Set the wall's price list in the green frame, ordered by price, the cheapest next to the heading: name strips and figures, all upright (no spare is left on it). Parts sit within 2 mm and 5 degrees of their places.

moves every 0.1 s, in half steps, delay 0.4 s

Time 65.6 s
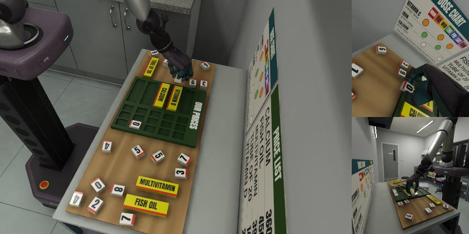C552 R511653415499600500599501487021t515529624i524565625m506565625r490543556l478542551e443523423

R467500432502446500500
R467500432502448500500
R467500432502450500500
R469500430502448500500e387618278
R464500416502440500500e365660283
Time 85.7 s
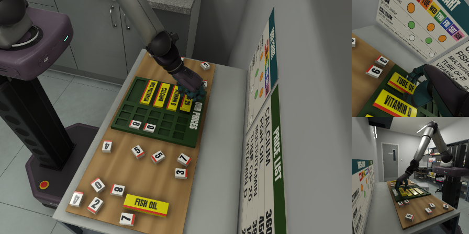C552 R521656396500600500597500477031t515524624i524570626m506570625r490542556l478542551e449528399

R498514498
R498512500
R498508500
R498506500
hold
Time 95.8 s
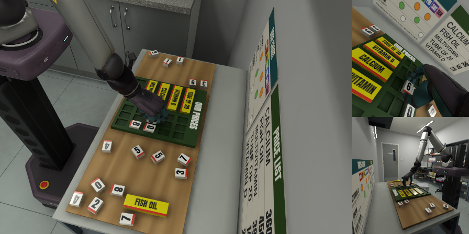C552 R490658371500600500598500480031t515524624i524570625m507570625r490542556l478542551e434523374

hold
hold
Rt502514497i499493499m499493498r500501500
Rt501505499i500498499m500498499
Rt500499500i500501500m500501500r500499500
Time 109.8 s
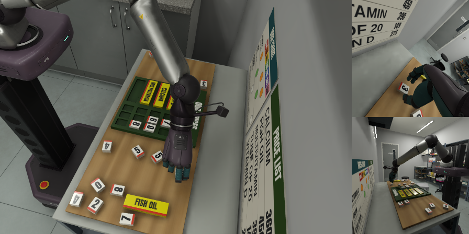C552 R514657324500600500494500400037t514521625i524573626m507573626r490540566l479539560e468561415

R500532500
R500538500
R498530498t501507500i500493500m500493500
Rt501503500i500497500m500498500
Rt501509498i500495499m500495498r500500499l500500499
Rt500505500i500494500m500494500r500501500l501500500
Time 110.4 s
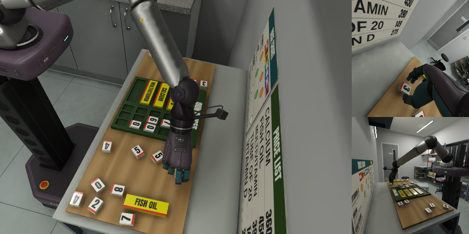C552 R514661324500600500494500400037t514521625i524573626m507573626r490540566l479539560e469564415

Rm500495500r500501500
Rt500498500i499500500m500501500
Rt501507498i499498499m500499498r500500499l500500499
Rt501515495i499495497m499495497r500500497l500500498
R498498500t502519494i499492497m499491497l500500497
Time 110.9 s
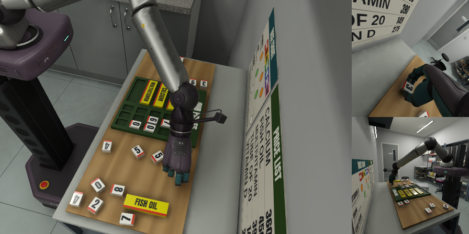C552 R514663324500600500494500400024t515528624i524566626m507566626r490540566l479539559e470565415

R498488500t501517495i499491497r500500497
R498474500500498500500i499490498m500491497r500500497l501501497
R496452506500492500500r500500497
R491438512500480500500r500500497l501501498
R483444527500460500500r500500497l500500498
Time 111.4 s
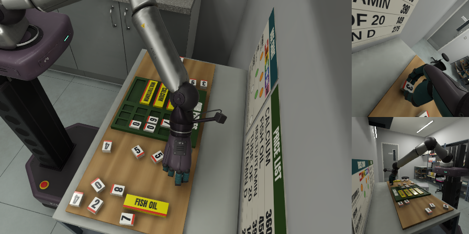C552 R514663324500600500494500400021t515530623i523566625m506566625r490541563l479539557e470565415

R472462541500440500500
R465482552500424500500t502517495r500501497l500500498
R461492558500414500500
R459498562500408500500
R461498564500404500500r499501499l500501499
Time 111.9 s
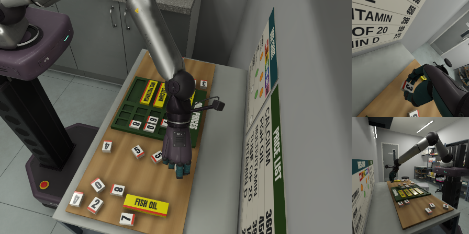C552 R513654327500600500507500400021t515529624i524565625m506566625r490541559l479540554e467556416

R461498566500404500500
R463496566500404498500
R463494566502404498500t501517495r500501499l500501499
R463494566502404498500
R465494564502406498500
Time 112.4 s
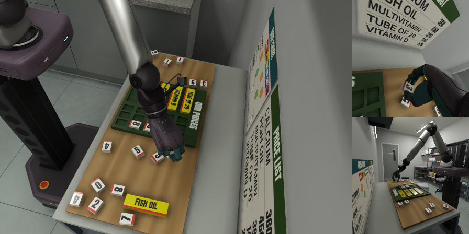C552 R505653339499600500563501423021t515529624i524565625m506565625r490542557l479540552e453533402

R463496562504408498500
R465498558504410498500
R463498554504412498500
R465494552502412498500
R465492552502412498500
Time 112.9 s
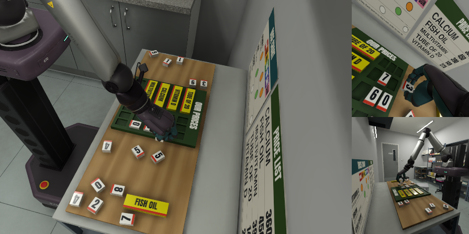C552 R497653354499600499599501485021t515529624i524565625m506566625r490543556l478542551e426525362

R463492556502408498500
R461494558502406498500
R459498562502404498500
R459500564502404500500
R461504562502410502500e517592481
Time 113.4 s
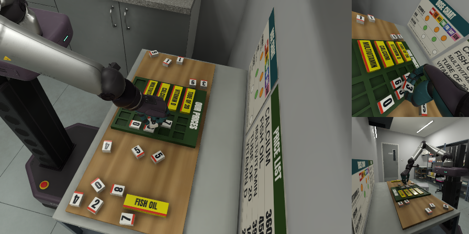C552 R489652366499600499588501547021t515529624i524565625m506566625r490543556l478542551e397551330

R465508556502420502500
R472514545502436502500
R478516533502454502500
R487516519502472502500
R491514512
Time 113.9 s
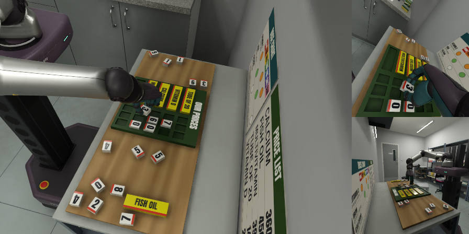C552 R482652378501600499542501591021t515529624i524565625m506566625r490543556l478542551e395573322

R496510506
R498506502
hold
hold
hold
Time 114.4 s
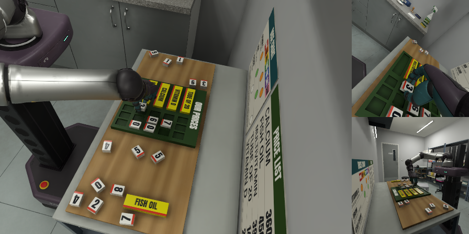C552 R479656382500600500522500598021t515529624i524565625m506566625r490543556l478542551e399578322

hold
hold
R498498504
R500498504
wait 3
R498500500
R498504500
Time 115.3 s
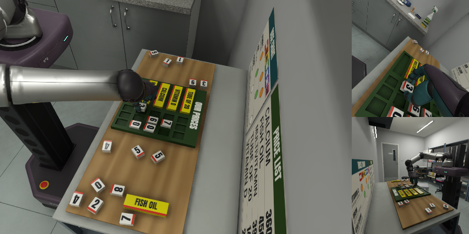C552 R479656382500600500522500597021t515529624i524565625m506566625r490543556l478542551e399578322

R500510498500502500500
R500514498t502517495i499491497m499493498
R500516500
R500514502
R500512502
R498508502
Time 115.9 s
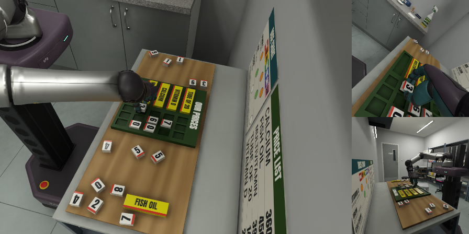C552 R479657382500600500523500597021t515529624i524565625m506566625r490543556l478542551e399579322

R498506502
R498504502
hold
hold
hold
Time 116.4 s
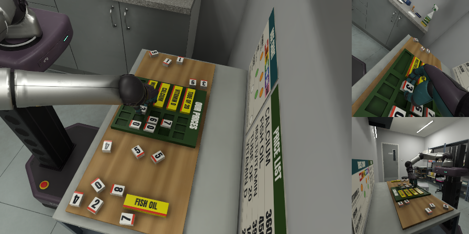C552 R480660382500600500523500597021t515530624i524565625m506566625r490543556l478542551e400580322

R498500500
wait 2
R498494500
R496488502
R496486502
R498486502
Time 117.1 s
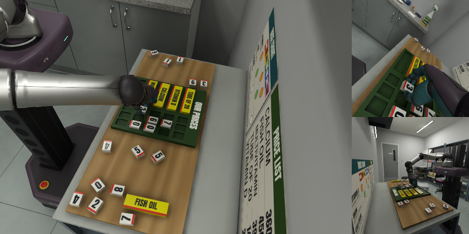C552 R480660382500600500523500597021t515530624i524565625m506566625r490543556l478542551e400580322

hold
hold
hold
hold
R500502500
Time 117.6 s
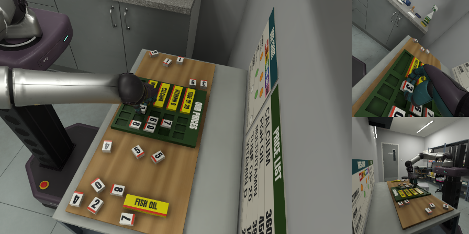C552 R479658382500600500523500597021t515530624i524565625m506566625r490543556l478542551e399579322

R500506500
R500508500
R498510500
R498508500
R498508502
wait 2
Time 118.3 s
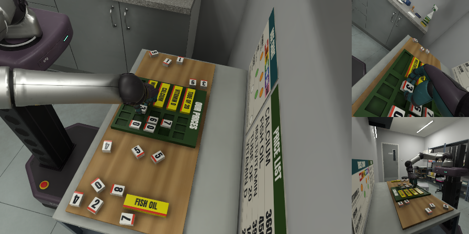C552 R480659381500600500523500597021t515530624i524565625m506566625r490543556l478542551e400579322

hold
hold
Rt501513496i499493498m500494498
Rt500504499i500498499m500498499
Rt500499500i500501500m500501500
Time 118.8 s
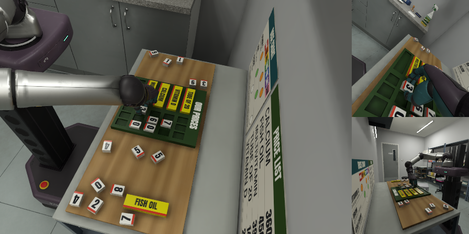C552 R480660382500600500523500597021t515530624i524565625m506566625r490543556l478542551e400580322

Rt500497500i500503500m500503500
hold
Rt500498500
hold
R498492502
R498484502
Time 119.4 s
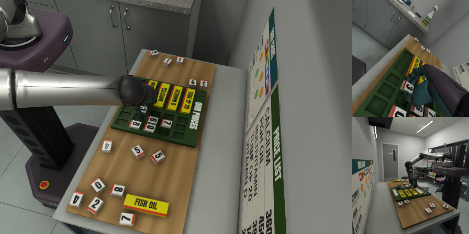C552 R480660381500600500523500597026t515527624i524568625m506568625r490543556l478542551e400580322

R498474502t500499500r500499502l500499501e494492500
R498468498t500493500i500506500m500506500r500499504l500499504e492490500
R499468490498494500500t500490500i500509500m500509500l501498506
R499474476500484500500r500499506
R501484450500468500500l500500502
R500490426500450500500t500498501r500499505l500500502
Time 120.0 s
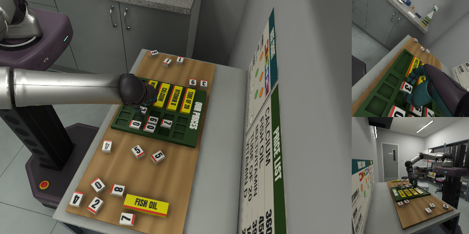C552 R480658382500600500523500597028t515526624i524569625m506569625r490542557l478541551e399579322

R499494402500436500500r500499503e532526504
R498498390500428500500r500500502l501499503e542526506
R498500384500424500500r500500501
R498500382500422500500
R497504392500428500500
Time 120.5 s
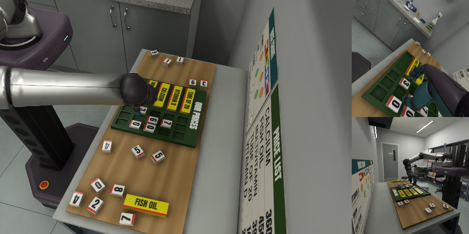C552 R480654375500600500509500600047t515516624i524578625m506578625r490541564l478540557e400579322

R499510406498438500500
R498516430498454502500e543512514
R498520452498468502500
R499516476498482502500
hold
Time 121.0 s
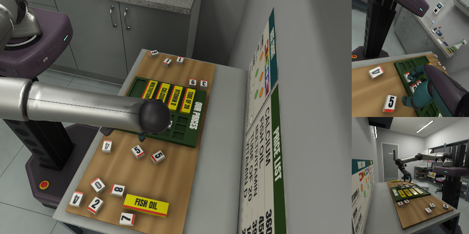C552 R480654351501600501458500591047t515516625i524578625m506578625r490540566l479539559e409583324

R498502498
hold
hold
hold
R498516502500498500500
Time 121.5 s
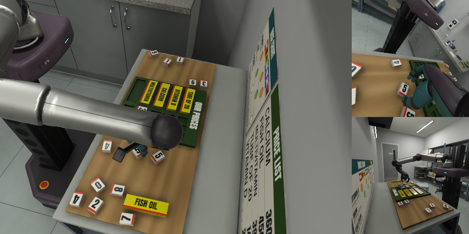C552 R480657341500600501439500579047t515516625i524578625m506578625r490540566l479539559e415585326

R498530502
R498536502500496500500
R498530500t500506500i500495500m500494500
Rt500512500i500489500m500488500
Ri500489500
Rt500504499i500499500m500499500
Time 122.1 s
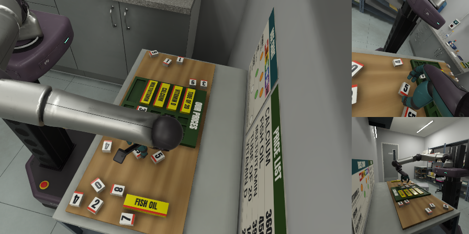C552 R480660341500600500438500579047t515516625i524578625m506578625r490540566l479539559e416586326

R500500502t501510497i499498499m500498498r500500498l500501498
Rt502518495i499494498m500494497r500500497l500500497
R500498502t502519495i499491498m500491497l501500497
R498488502t501518495i499489498m500490497r500500497l501500497
R498474504500502498500r500500497
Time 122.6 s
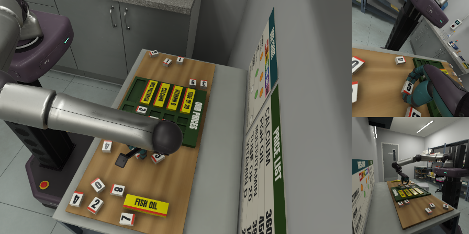C552 R480663341500600500437500578034t515522625i524571625m506571626r490540566l479539559e417587327

R500452504500510498500t501518495i499490498l500500498
R504438506500520500500r500500497l500500498e484476495
R509444510500540500500
R515462517500560500500r500501497l500501498
R521480523500578500500
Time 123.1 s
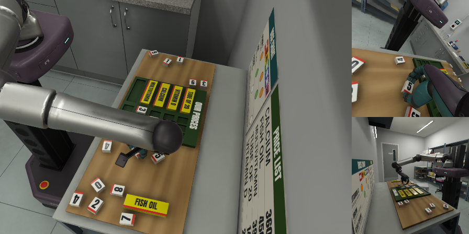C552 R480661341500600500438500578031t515525624i524571625m506571625r490540561l479539555e416585326

R523490525500588500500e445500485
R525494527500594500500r499501498l500501499
R527498527500596498500
R527496527500598498500
R527498527502598498500e434476493
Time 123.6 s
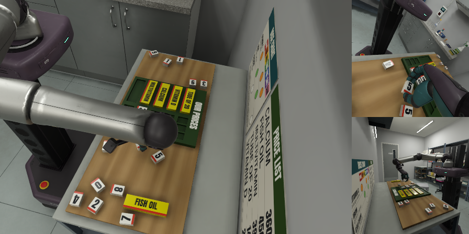C552 R483653344500600500469500595031t515525624i524571625m506571625r490541558l479540552e409582324

R525498527502598498500r500502499l500501499e442464497
R525500529500598498500e450452501
R525498529500598498500
R527498529500598498500
R527500529500596498500
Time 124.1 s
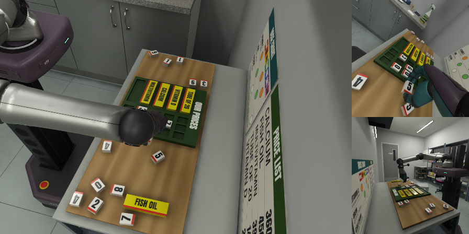C552 R488652348499600499529501596031t515525624i524571625m506571625r490542556l478541551e399580322

R525500529498594498500
R521500527498586498500
R519498523498576498500
R517498521500568498500
R517498517500562498500
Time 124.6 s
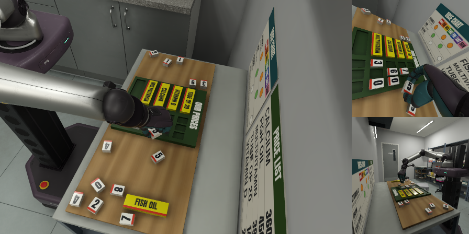C552 R494653354499600500587501550031t515525624i524571625m506571625r490543556l478542551e396558327

R517500515498562498500e637410681
R513502511498552498500e612446656
R512508507496542498500e586474621
R506510502e556492575
R502512500498512500500e534502540
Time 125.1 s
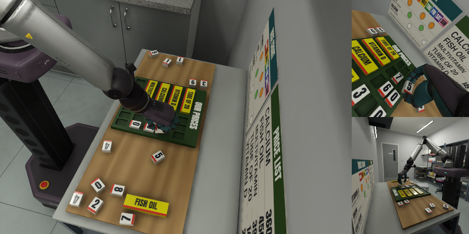C552 R498654359499600501600501501031t515525624i524571625m506571625r490543556l478542551e423528357

Re517504517
hold
hold
hold
R498506502500502500500e520498503
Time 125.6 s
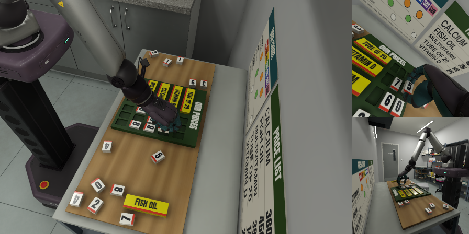C552 R500655360500600500598500478031t515525624i524571625m506571625r490543556l478542551e434525373

R498510502
R498516502
R498518502
R498514502
R498512500
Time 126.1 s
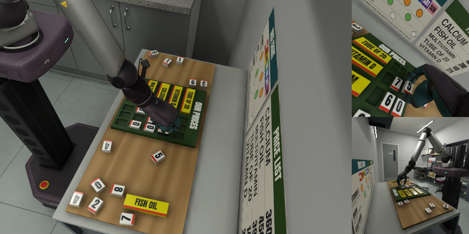C552 R500656361500600500597500477031t515525624i524571625m506571625r490543556l478542551e436525374

R498508500
R498506500t503518495
hold
hold
hold
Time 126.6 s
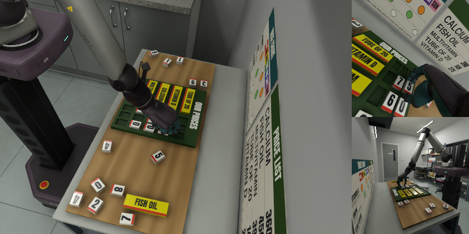C552 R500660361500600500597500477031t515525624i524571625m506570625r490543556l478542551e438527374

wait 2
R498496502t502514497i499492498m499493498
Rt501505499i500497499m500497499
Rt500499500i500501500m500501500
Rt500497500i500503500m500503500
R498498500
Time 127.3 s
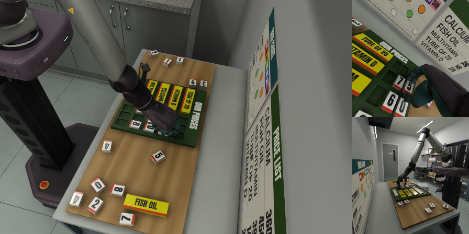C552 R500660361500600500597500477031t515525624i524571625m506571625r490543556l478542551e439528374

hold
hold
R500498500t501497500
R502498498
R502496498t501497500
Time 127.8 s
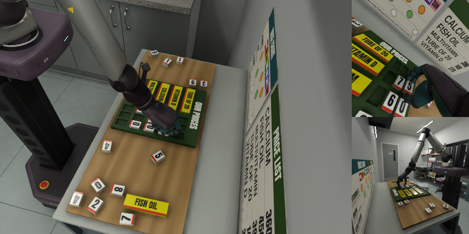C552 R500660361500600500597500477035t514524624i524574625m506574625r490543556l478542551e439527374

R500492500t500497500
R498486500
R498482500t500499500
R498476500t500501500
R496474498500502500500t500497500i500504500m500504500r500499502l500499501
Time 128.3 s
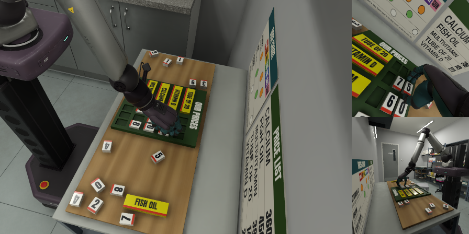C552 R501659361500600500597500477038t515521624i524574625m506574625r490543556l478542551e439527374

R489476489500504500500t500496500r500498506l501498505
R475480477500508500500r500498504l500498504
R450488453500516500500r500499507l501498506
R427492430500524500500r500499505
R407496407500532500500r500499505l501499504
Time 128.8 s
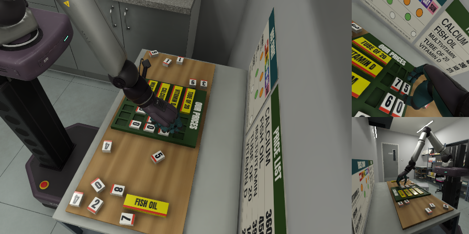C552 R500655360500600500597500476043t515518624i524577625m506577625r490542558l478541552e436524374

R393498394500536500500r500500502
R385498388500540500500r500500501
R384498388500540500500
R384498386500540500500
R385502390500538500500
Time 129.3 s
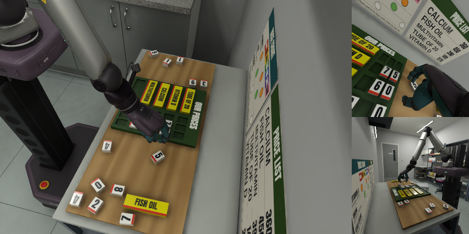C552 R487654346500600500592500461046t515516624i524578625m506578625r490540566l479539559e428521370

R397506399500536500500
R410510413500530500500
R433516435498524500500
R452520456498516500500
R473516477
